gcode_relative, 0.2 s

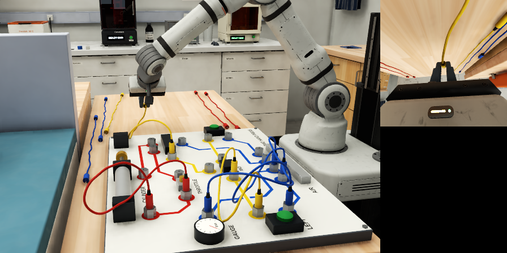R 618 -177 77, 6 -67 -74, 100 5 3, 12. Base. Camera 701 1074 402, -18 -93 -31, -98 19 0

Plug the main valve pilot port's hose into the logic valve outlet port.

G91 G1 X-10.6 Y38.6 Z25.5 A5.9 B-0.4 C-1.1 S0.0
